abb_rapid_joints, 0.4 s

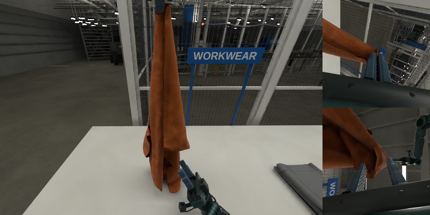R joints 19 29 -59 77 25 74 39, 429 -78 1034, 36 55 75, -93 22 29, 43. L joints 134 10 -76 78 70 -96 -26, 500 3 1534, 88 0 -47, 47 0 88, 3. Torso joints 500. Base. Head 0 28. Camera 121 0 1456, 88 0 -47, 0 -100 0
T_ROB_R: MoveAbsJ [19.0,29.3,-59.2,77.2,25.3,74.1,38.7], vmax, fine, tool0;
T_ROB_R: g_MoveTo 43.3;
T_ROB_L: MoveAbsJ [133.6,10.3,-76.0,78.1,69.9,-96.1,-25.7], vmax, fine, tool0;
T_ROB_L: g_MoveTo 3.4;
Set_torso [500.1];
Set_base [0.0,0.0,0.0];
Set_head [0.1,28.0];

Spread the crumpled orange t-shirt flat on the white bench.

T_ROB_R: MoveAbsJ [22.5,25.0,-59.2,74.3,24.8,77.4,41.4], vmax, fine, tool0;
T_ROB_L: MoveAbsJ [133.6,10.3,-76.0,78.2,69.8,-96.0,-25.6], vmax, fine, tool0;
T_ROB_L: g_MoveTo 0.3;
Set_base [0.0,0.3,0.0];
